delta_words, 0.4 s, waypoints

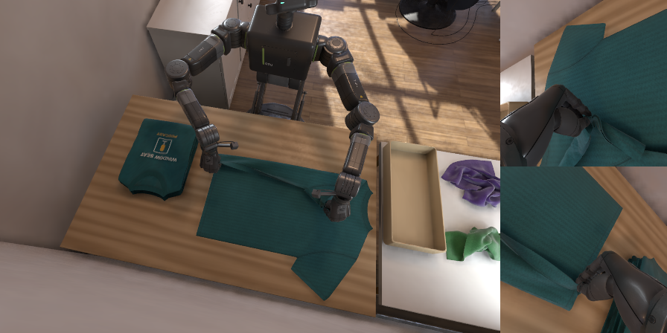R -153 1031 466, 9 91 41, -19 42 -89, 0, tips 13 39 125, 22 49 125, 4 51 125, -12 47 122, -28 49 109. L 299 1020 260, -6 93 37, -13 -38 92, 0, tips 13 -39 123, 22 -51 126, 2 -48 125, -12 -47 122, -28 -49 109. Base. Camera 1070, -1 92 40, 100 1 0

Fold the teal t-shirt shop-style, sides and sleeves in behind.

R left 1 down 8 near 4 tipaway 3 tipright 1t507538479i497478489m501489494r500500500l500500500 L left 3 down 14 near 12 tipaway 2t506467483i497522489m503510495r500499500l500500500
